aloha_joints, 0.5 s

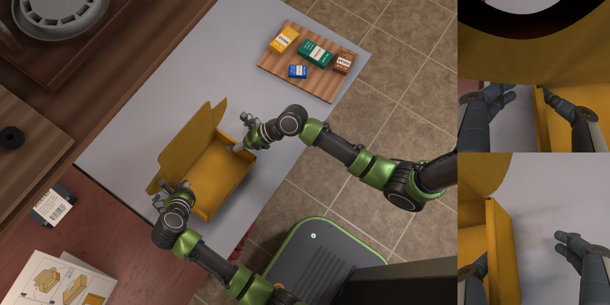R joints -2 -4 97 41 -62 77, 564 -151 790, 52 -5 -85, -12 -99 -1, 79, tips 0 -55 145, 12 41 147, -12 42 147. L joints 0 10 83 48 -76 59, 629 130 802, 54 -12 -84, -22 -98 0, 35, tips 0 16 141, 12 -36 146, -12 -36 146. Torso joints 637. Base. Camera 330 244 1994, 18 -26 -95, -81 -59 0
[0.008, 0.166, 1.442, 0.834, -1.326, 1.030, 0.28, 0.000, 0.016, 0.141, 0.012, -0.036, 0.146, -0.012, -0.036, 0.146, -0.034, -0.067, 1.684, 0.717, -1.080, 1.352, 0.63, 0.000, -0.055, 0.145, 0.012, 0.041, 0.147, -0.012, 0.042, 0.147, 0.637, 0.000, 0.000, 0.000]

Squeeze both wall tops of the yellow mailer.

[-0.046, 0.095, 1.530, 0.794, -1.219, 1.151, 0.41, 0.000, 0.035, 0.145, 0.012, -0.036, 0.146, -0.012, -0.036, 0.146, -0.067, -0.064, 1.682, 0.702, -1.061, 1.382, 0.57, 0.000, -0.045, 0.146, 0.012, 0.044, 0.147, -0.012, 0.044, 0.147, 0.637, 0.000, 0.000, 0.000]
